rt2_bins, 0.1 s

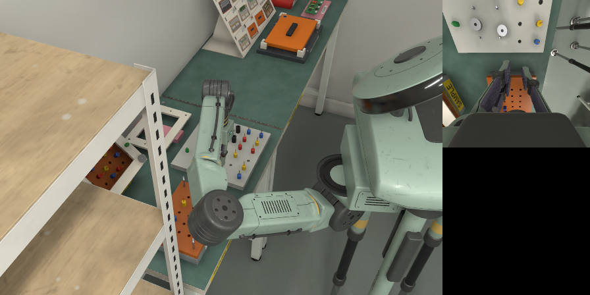R 545 -185 105, 0 0 -100, -94 33 0, 21. Base. Camera 451 755 1094, 6 -71 -71, -100 -8 0

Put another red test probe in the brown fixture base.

0 117 114 128 128 128 128 211 128 128 128
